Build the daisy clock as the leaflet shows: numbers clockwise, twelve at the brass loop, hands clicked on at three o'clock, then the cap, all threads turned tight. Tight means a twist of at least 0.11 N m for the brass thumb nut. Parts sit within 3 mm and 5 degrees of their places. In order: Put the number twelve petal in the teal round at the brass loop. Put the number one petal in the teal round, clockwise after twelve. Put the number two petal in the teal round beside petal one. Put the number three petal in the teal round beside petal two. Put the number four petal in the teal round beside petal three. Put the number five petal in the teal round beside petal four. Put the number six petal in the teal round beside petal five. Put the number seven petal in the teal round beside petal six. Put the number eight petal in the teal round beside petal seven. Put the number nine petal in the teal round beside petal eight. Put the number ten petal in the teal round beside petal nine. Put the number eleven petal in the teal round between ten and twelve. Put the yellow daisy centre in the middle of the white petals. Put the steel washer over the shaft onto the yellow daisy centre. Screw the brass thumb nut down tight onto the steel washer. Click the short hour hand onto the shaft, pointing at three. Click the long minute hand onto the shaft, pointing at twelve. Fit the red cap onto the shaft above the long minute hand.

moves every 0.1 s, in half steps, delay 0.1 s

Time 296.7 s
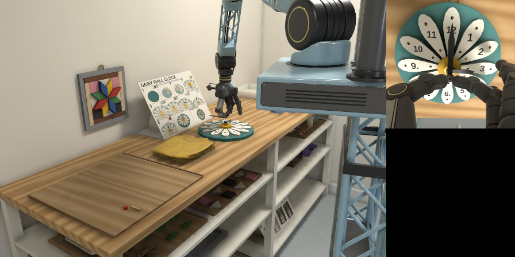C518 R538624667502600504557496582008t500483658i530595676m500514661r470594676e546458601

R503508504492502512500
R502508502
R500508498
R497510496
R500510500
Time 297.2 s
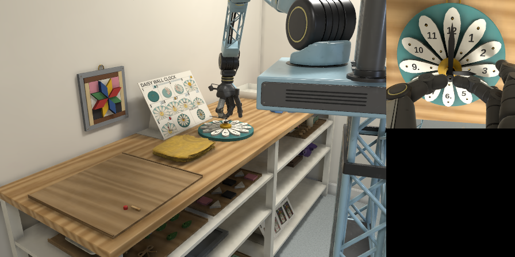C518 R538626668496600499558503581008t500483658i530595676m500514661r470594676e553460605

R502510502
R500508500
R500508498
R500508500
R500506500
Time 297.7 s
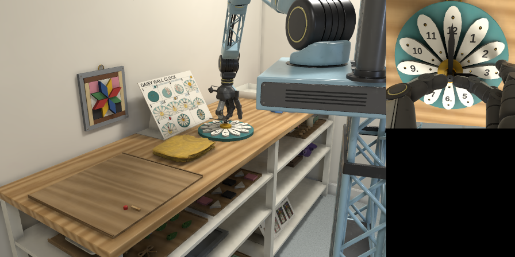C518 R538629668496600499558503581008t500482658i530595676m500514661r470594676e553462605

R500500500
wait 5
Rt500508494i500501500m500489494r500501500
Rt500511492m500483490r500502499
Rt500512492r500501500
R500504500t500513492m500481490
R500506500i500499500r500499500
R500508500
R500512500
R500514500
R500516500
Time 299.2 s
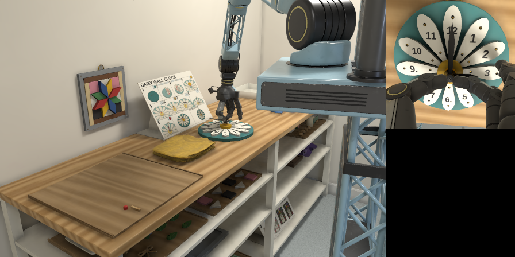C518 R538629668496600500558503581008t500482658i530595676m500514660r470594676e553463606

R500520500
R500524500t500512493m500480488
R500500500
R500500500
hold
